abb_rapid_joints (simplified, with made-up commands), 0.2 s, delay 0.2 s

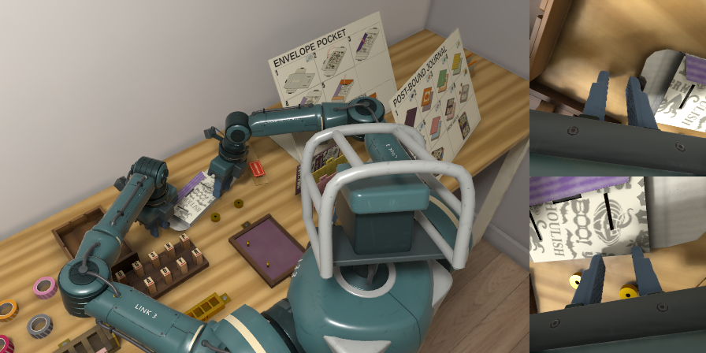R joints 98 24 -102 79 104 -69 34, 546 -52 31, 9 25 -97, 35 -92 -20, 32. L joints 97 30 -98 84 92 -85 73, 536 145 30, 8 4 -100, 33 -94 -1, 22. Torso joints 249. Base. Camera -224 403 1010, 54 -42 -72, -62 -79 0
T_ROB_R: MoveAbsJ [98.4,23.5,-101.7,79.3,103.7,-68.9,33.6], v10, fine, tool0;
T_ROB_R: g_MoveTo 32.4;
T_ROB_L: MoveAbsJ [97.0,29.8,-98.2,84.0,91.8,-85.0,73.3], v10, fine, tool0;
T_ROB_L: g_MoveTo 21.6;
Set_torso [248.8];
Set_base [0.0,0.0,0.0];

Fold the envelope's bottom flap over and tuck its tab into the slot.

T_ROB_R: MoveAbsJ [97.9,23.4,-101.8,78.9,103.9,-68.6,33.2], v20, fine, tool0;
T_ROB_L: MoveAbsJ [96.3,29.9,-95.2,83.8,92.7,-81.6,73.0], v80, fine, tool0;
T_ROB_L: g_MoveTo 22.8;
Set_base [0.0,-0.1,0.0];
